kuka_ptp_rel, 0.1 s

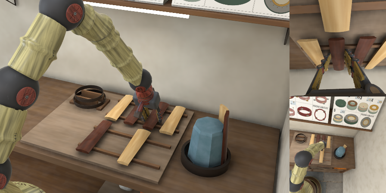R joints -1 33 1 110 -130 -13 112, 721 59 45, 46 18 -87, -37 93 0, 48. Torso joints 94. Base. Camera -134 -713 839, 62 59 -52, 70 -72 1

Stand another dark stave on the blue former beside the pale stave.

PTP_REL {A1 0.00, A2 -0.27, A3 -0.65, A4 0.30, A5 -1.82, A6 -0.40, A7 1.88}
GRIP(35.8)
